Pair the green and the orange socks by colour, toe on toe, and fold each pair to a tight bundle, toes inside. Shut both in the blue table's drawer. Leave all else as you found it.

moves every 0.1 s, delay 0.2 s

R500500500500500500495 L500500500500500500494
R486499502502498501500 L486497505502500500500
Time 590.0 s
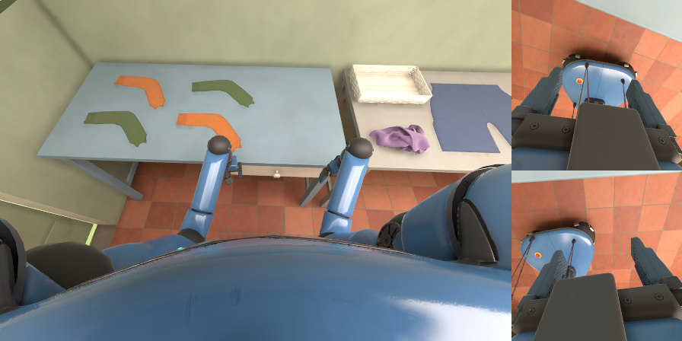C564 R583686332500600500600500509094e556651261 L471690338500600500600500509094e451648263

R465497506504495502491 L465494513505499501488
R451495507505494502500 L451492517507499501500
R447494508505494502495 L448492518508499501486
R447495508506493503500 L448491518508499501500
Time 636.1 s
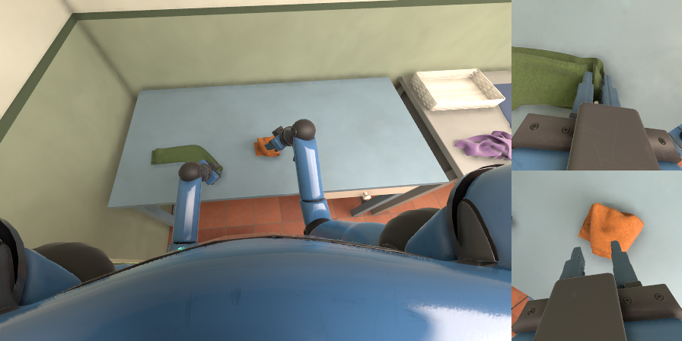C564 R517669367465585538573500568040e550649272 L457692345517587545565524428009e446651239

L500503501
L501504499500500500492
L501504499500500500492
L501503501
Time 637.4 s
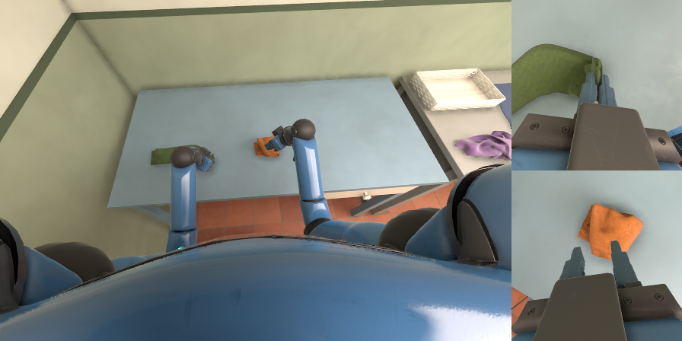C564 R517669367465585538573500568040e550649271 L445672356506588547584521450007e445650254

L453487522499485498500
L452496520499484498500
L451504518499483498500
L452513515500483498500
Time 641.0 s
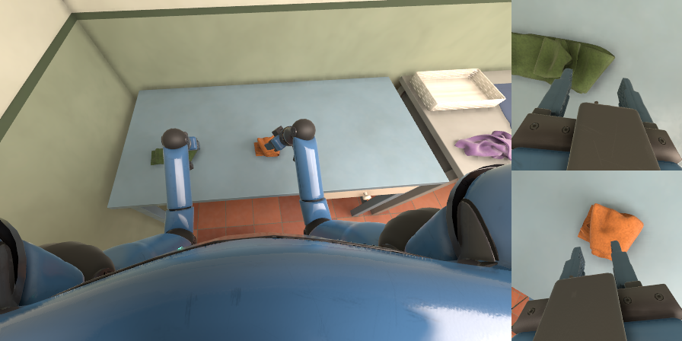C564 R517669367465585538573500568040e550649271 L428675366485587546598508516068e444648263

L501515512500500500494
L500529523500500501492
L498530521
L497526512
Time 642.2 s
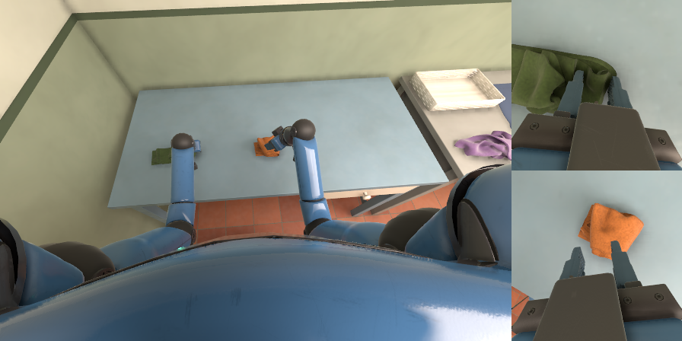C564 R517669367465585538573500568040e550649271 L424692375481587546598513517031e443647269

L497503499498500507490
L497504499498500508490
L497504498499500505491
L496505498499500502495
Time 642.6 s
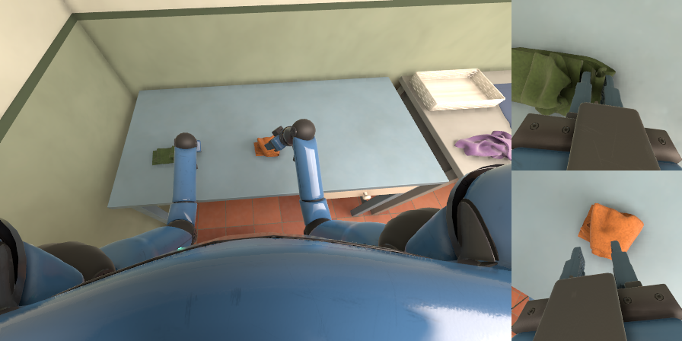C564 R517669367465585538573500568040e550649271 L423692375473585545596522516012e444647269

L496505498499500500495
L498505499499500500495
L498505499
hold
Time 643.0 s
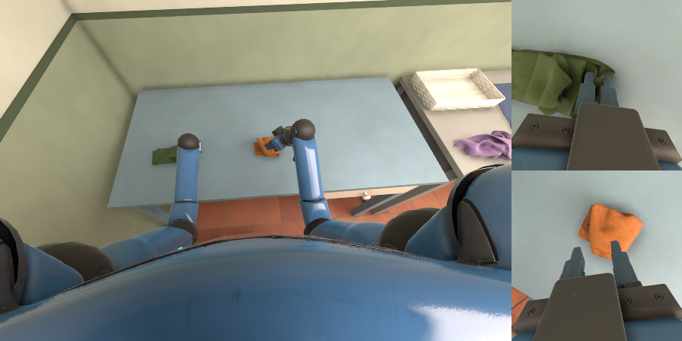C564 R517669367464585538573500568040e550649271 L422692375470584545596525516006e444647269

hold
hold
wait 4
L493483498500500492500
L486462497502500484500
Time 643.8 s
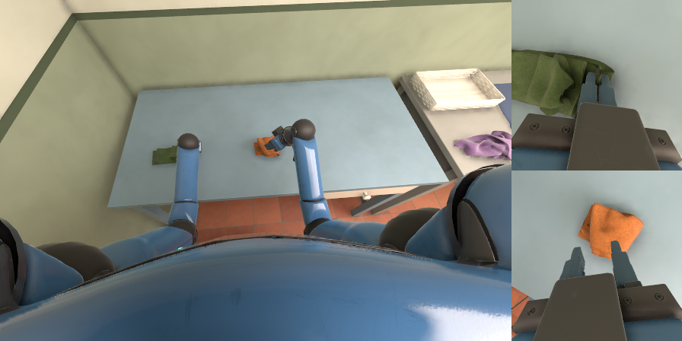C564 R517669367464585538573500568040e550649271 L422692375470584545595525516007e444647269

L478454497503500481500
L471458496503500480500
L463467496503500480500
L459479495503500481500
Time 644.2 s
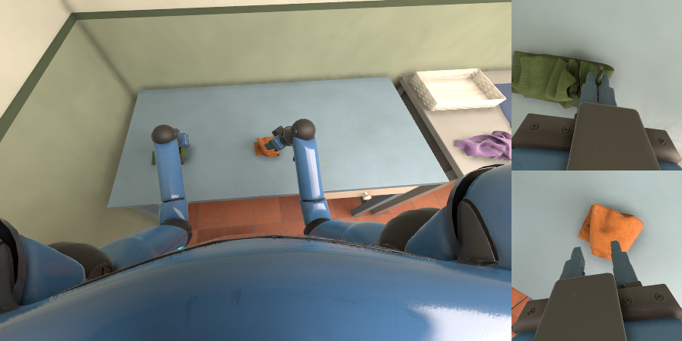C564 R517669367464585538573500568040e550649271 L411673373497587548599495516006e438646271

R500500500 L457493495503500481500
L458505495503500481500
L464517495503500481500
L471526496503500481500
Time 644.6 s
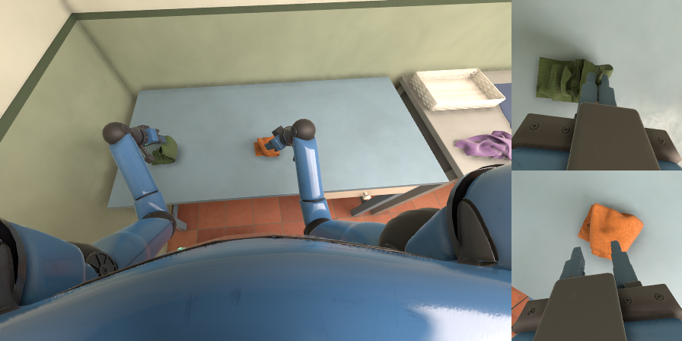C564 R517669367464585538573500568040e550649271 L393672371522583552593466515006e425642275

L480530497503500483500
L488529498503500486511
L494518498502499492500
L496505499500499498529
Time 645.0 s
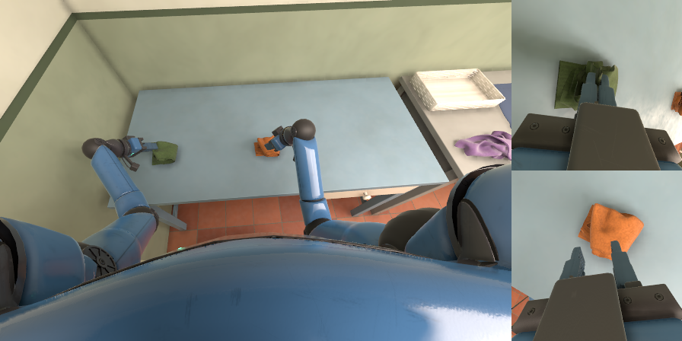C564 R517669367465585538573500568040e550649271 L385684370541573555582444513006e415638277

L497499499
L496498499500500500500
L497498499
hold
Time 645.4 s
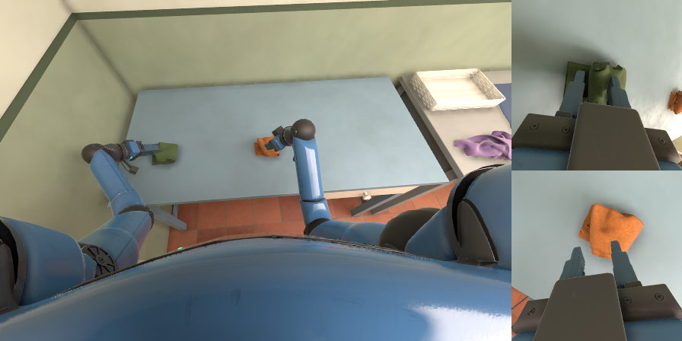C564 R517669367465585538573500568040e550649271 L384684369541572556581443514035e413637278

hold
L500500500
hold
L500500500500500500495
L500501501
L501501501
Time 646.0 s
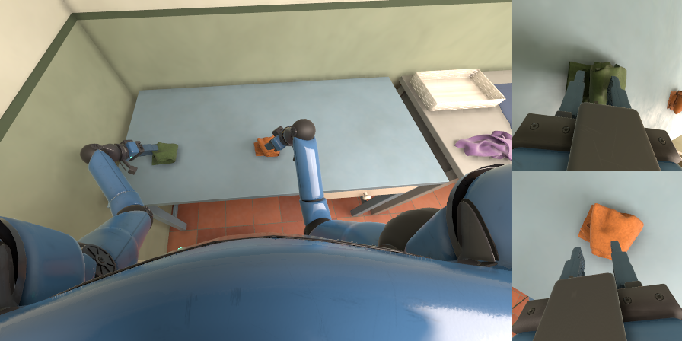C564 R517669367465585538573500568040e550649271 L383684369541572556581443514035e413637278

L501501501
hold
L500499500500500500490
L500499500500500500470
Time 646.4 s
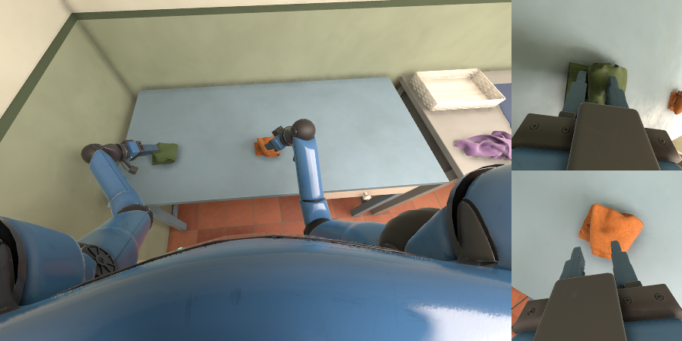C564 R517669367465585538573500568040e550649271 L384685370541572556581443514023e413637278

hold
hold
hold
L499500499
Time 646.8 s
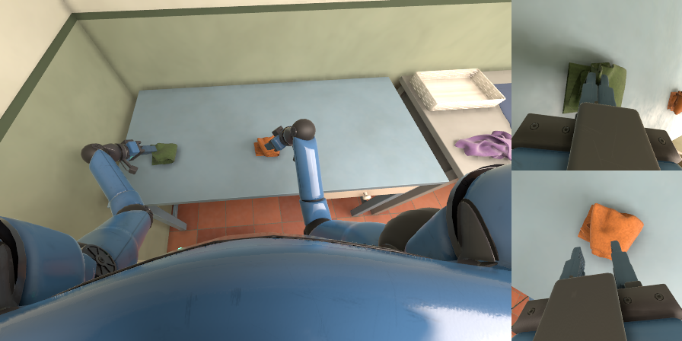C564 R517669367465585538573500568040e550649271 L384685370541572556581443514005e413637278

L494498497
L488497495
L486500494
L489504494500500500512
L493503496
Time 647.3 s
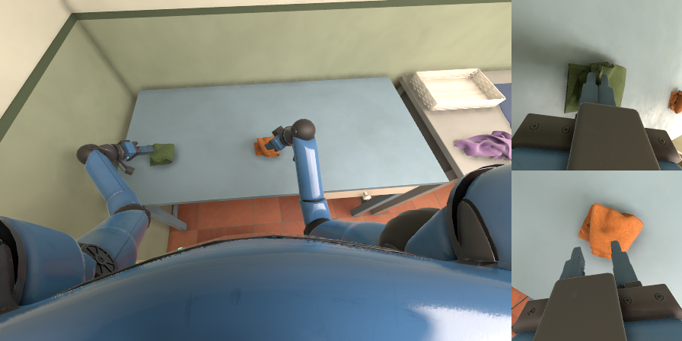C564 R517669367465585538573500568040e550649271 L379684368541572556581443514005e411636278

L496501499500500500530
L497500500
L497500500
hold
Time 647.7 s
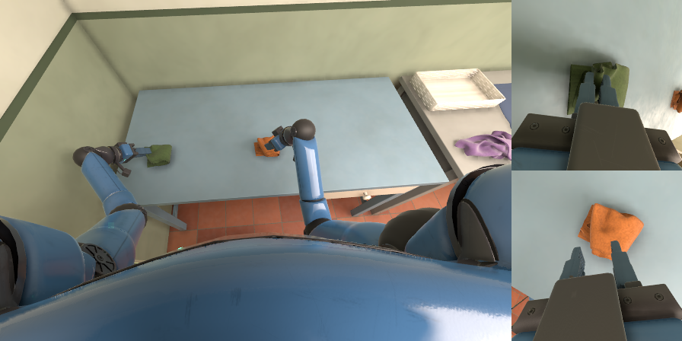C564 R517669367465585538573500568040e550649271 L377685367541572556581443513032e409635278

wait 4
L500499499
hold
L496485494
L491466487500500500505
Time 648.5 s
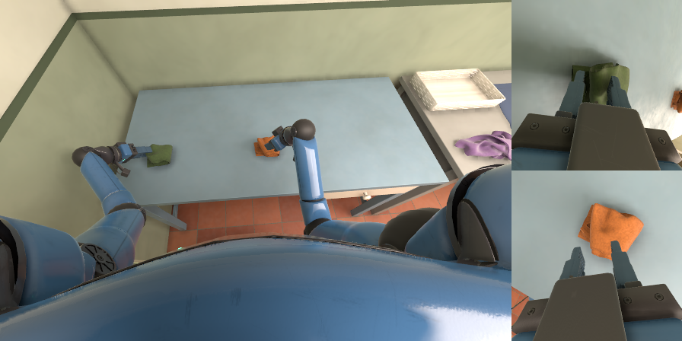C564 R517669367465585538573500568040e550649271 L376685367541572556581443513035e409635278

L492468488501505502500
L497485494501512505510
L501495499502516507500
L502499500502518507511
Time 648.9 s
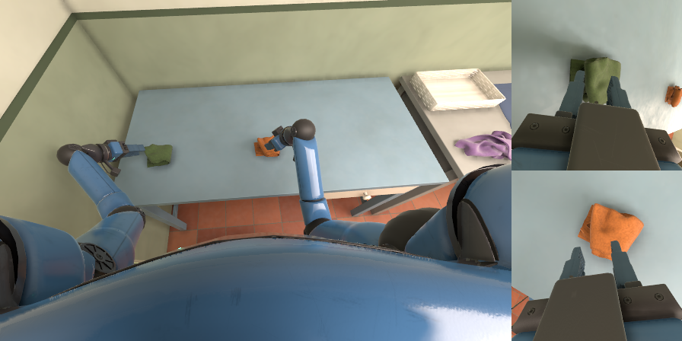C564 R517669367465585538573500568040e550649271 L374675363542573554583446508035e407635278

L501499500502518507500
L501498500502517507504
L501498499502517507500
L502499499502517507505
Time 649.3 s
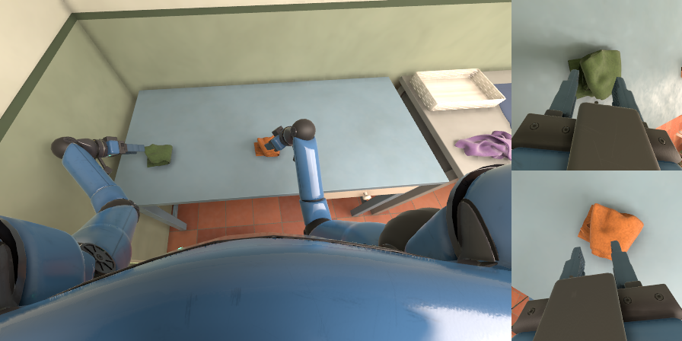C564 R517669366465585538573500568040e550649271 L374674363547577543588456481054e404631282

L502499500503517508500
L501499500502517508505
L501499500502517507500
L502499499502516507505
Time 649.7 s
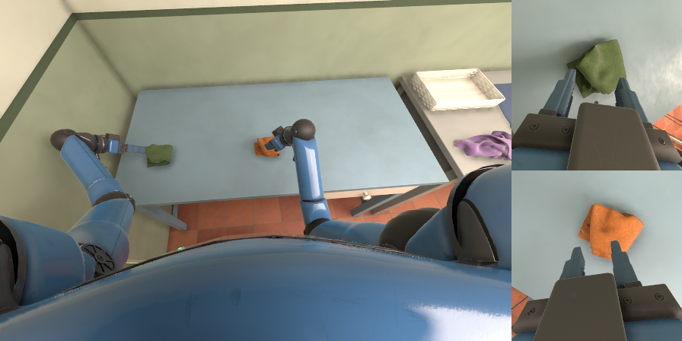C564 R517669367465585538573500568040e550649271 L375673363548581533584468456064e403627286

L501499500502516507500
L501499500502517507505
L501500500502517507500
L501500501503517508505
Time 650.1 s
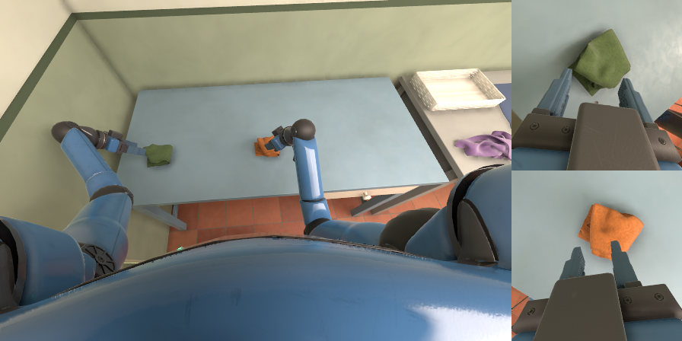C564 R517669367465585538573500568040e550649271 L376673363547585524573478435074e402624290

L502499501502517508500
L501499501502517507505
L501499501502517507500
L501500501502517507505
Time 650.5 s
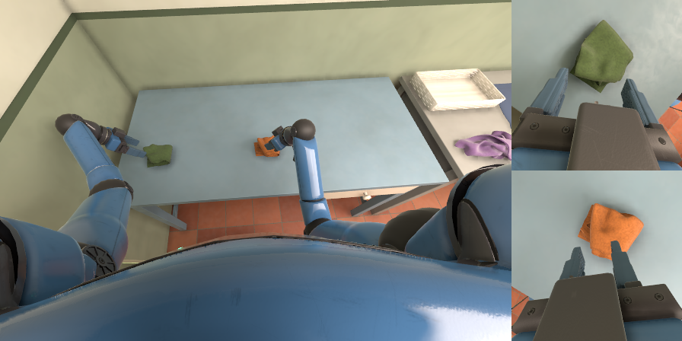C564 R517669367465585538573500568040e550649271 L376673363543589516558487419084e403622293

L501500502502517507500
L501500502503516507505
L501499502503516507500
L501499501502517508500
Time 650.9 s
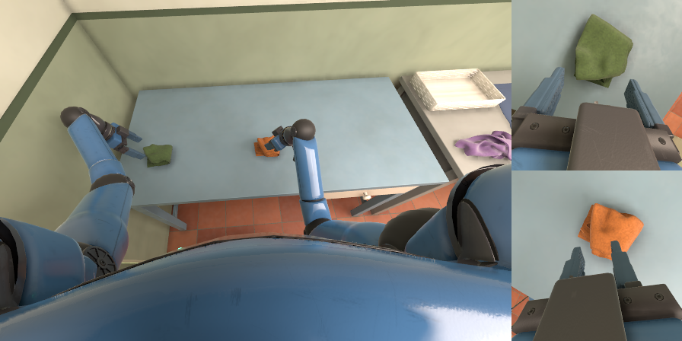C564 R517669367465585538573500568040e550649271 L377673364535593508533496406094e405621295

L500499501501512506500
hold
L500500500
hold
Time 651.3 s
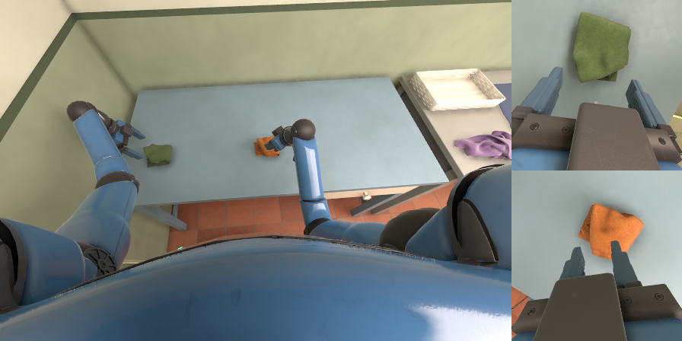C564 R517669367465585538573500568040e550649271 L377673364529596505516500401094e406621297

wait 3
L500499499
hold
hold
L518513502
L534527505
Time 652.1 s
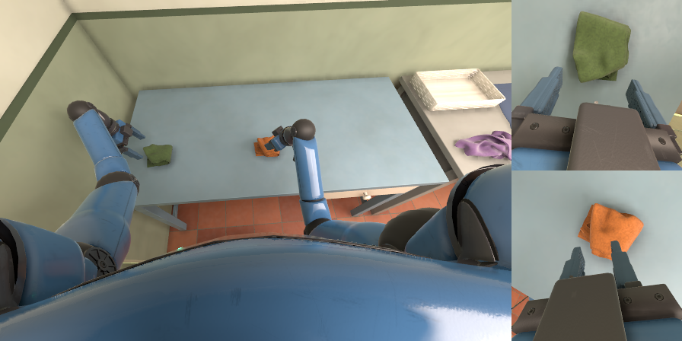C564 R517669367465585538573500568040e550649271 L377673364529596505517500401094e406621297

L530533504
L516532502
L507532501
L501530500501500500490
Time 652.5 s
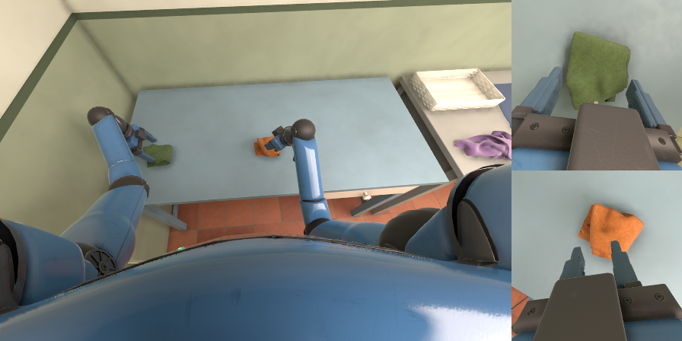C564 R517669367465585538573500568040e550649271 L387684366529596505516500401094e413626295

L500518500501500500490
L501505500500500500490
L502505500500500500490
L501505501501500500490
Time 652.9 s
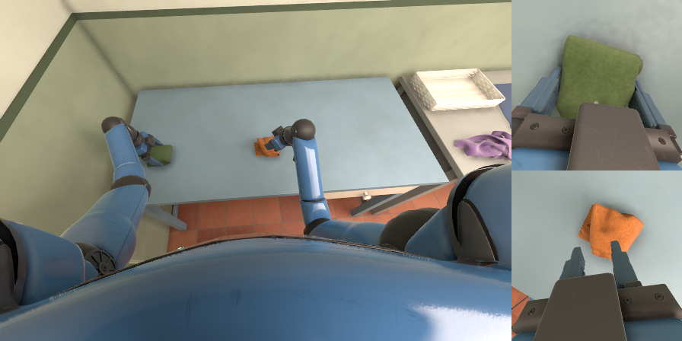C564 R517669367465585538573500568040e550649272 L388693366529596504516499401084e412625297

L502505500501500500490
L503505500501500500490
L503504501502500500490
L502505501502500500490
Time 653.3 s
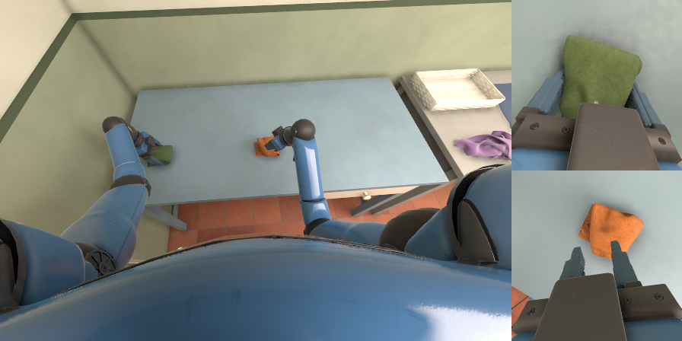C564 R517669367465585538573500568040e550649271 L389693366529596503516499401075e413625297

L502505501501500499490
L503505501501500499490
hold
L502505500501500500490
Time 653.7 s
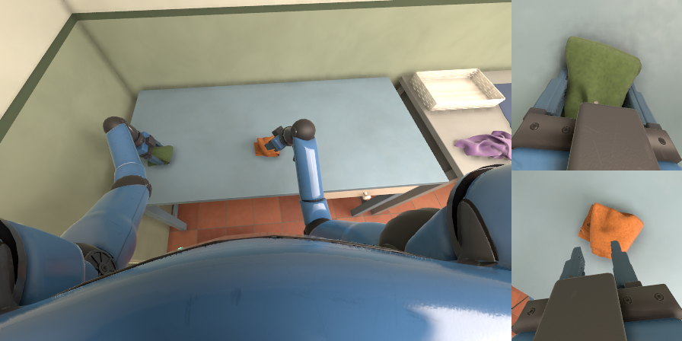C564 R517669367464585538573500568040e550649272 L389693366529596504516499401067e413626297

L501505500501500500490
L501505500501500500490
hold
hold
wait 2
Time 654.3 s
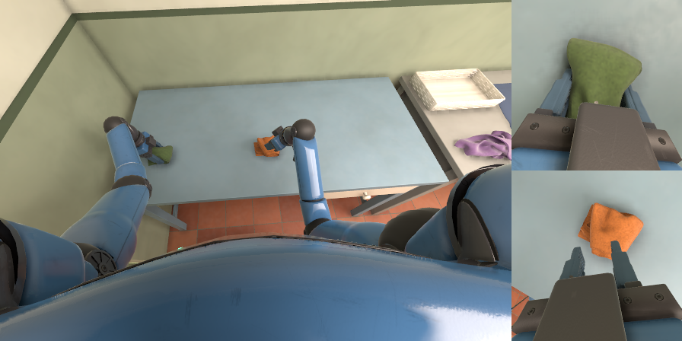C564 R517669367464585538573500568040e550649271 L389693366529596504516499401065e413626296

L501505501501500499490
L501505501501500499490
L501505501501500500490
L501505500501500500490
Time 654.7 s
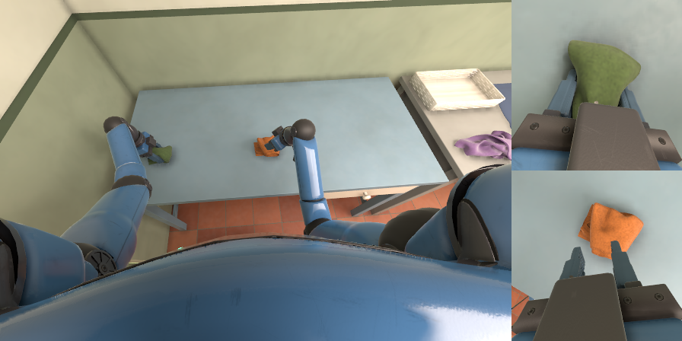C564 R517669367464585538573500568040e549649272 L389693366529596504516499401047e413626297

L501505500501500500490
L501505500501500500490
L500505501501500500490
L500505501501500500490
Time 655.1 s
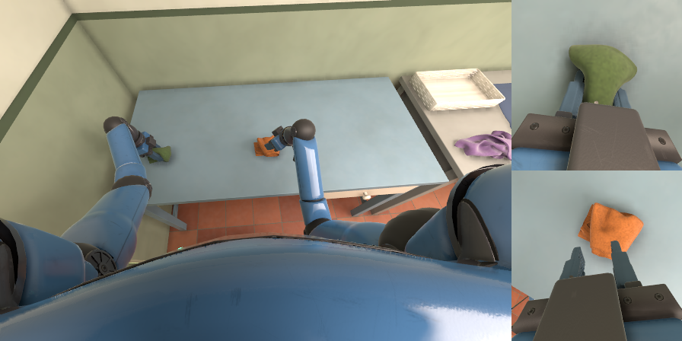C564 R517669367464585538573500568040e549649272 L389693366529596504516499401030e413626296

L500505501501500500490
L500499501502500500490
L499479502505500500490
L498459502508501500490
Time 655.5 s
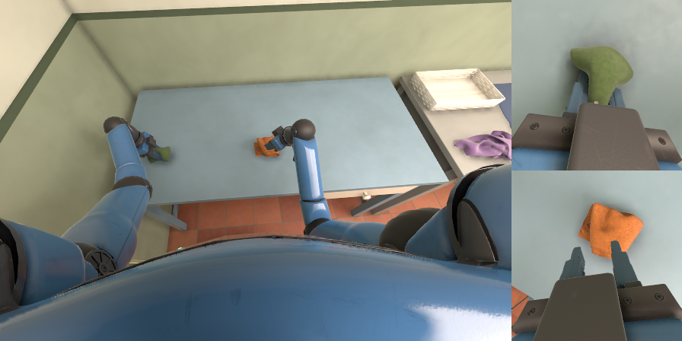C564 R517669367464585538573500568040e549649272 L389693366529596505517500401023e413627295

L498449501510501500490
L498448501510500501490
L498448502510500501500
L499455502509500500500
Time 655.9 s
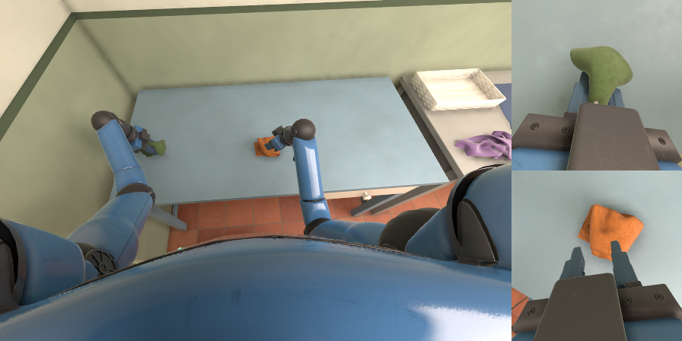C564 R517669367465585538573500568040e550649271 L389676367528595516516512402022e415631290

L499475501
L499493500
hold
L500499500
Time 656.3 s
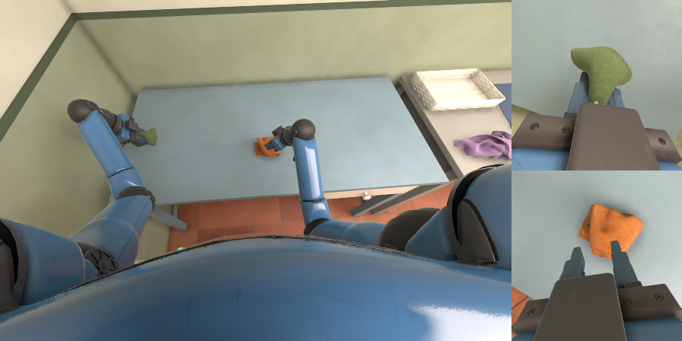C564 R517669367465585538573500568040e550649271 L388661367527593525517521404022e414631289

hold
hold
hold
L500500500501501500500
B499495497
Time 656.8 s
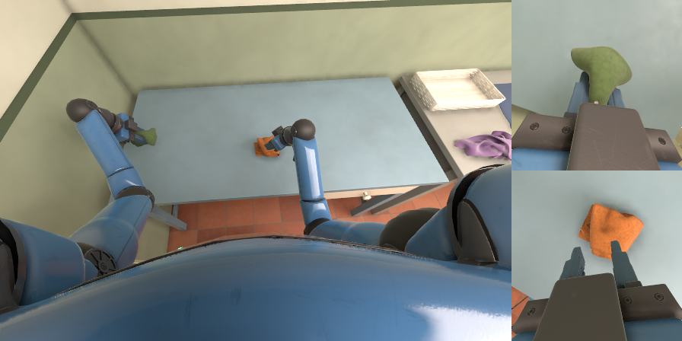C564 R517669367465585538573500568040e550649271 L388661367527593525517521404022e414631289

B499487491
B498477485
B497469481
B497462476
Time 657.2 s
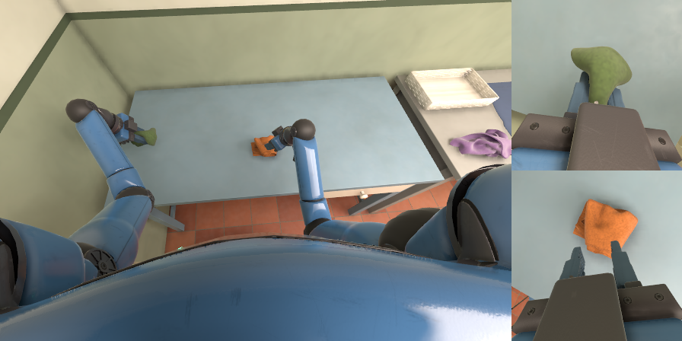C564 R518669367465586538573500568040e549649272 L389662367528592525516522404022e414631289

B496456471
B495450468
B494446465
B494443463
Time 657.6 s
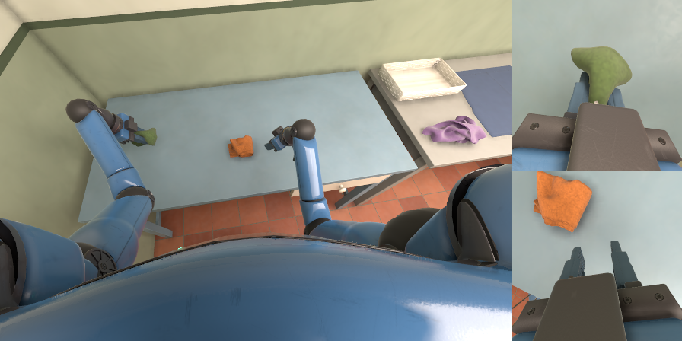C564 R517669366465585538573500568040e550649271 L388661367528593525516522404022e415631289

B494440461
B494437460
B493438459
B493439460
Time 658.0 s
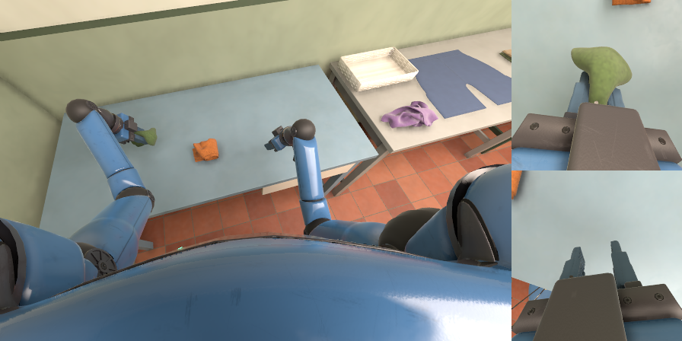C564 R517669366465585538573500568040e546649271 L388661367528593526516522404022e410631287

B494442462
B495445465
B495449467
B496455471
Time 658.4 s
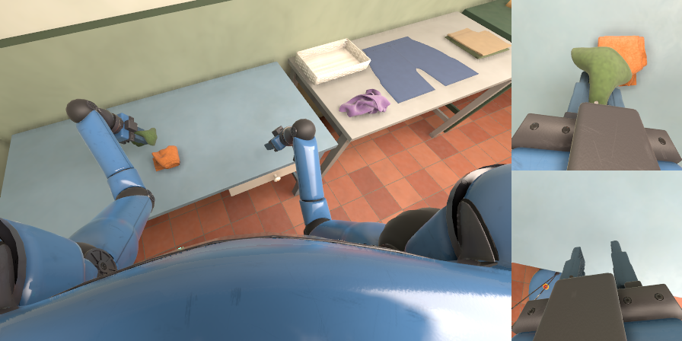C564 R517669367464585538573500568040e549649271 L388661367527593526516522404022e414631289

B497462475
B497469479
L498500499500501500500 B498476484
B499484490
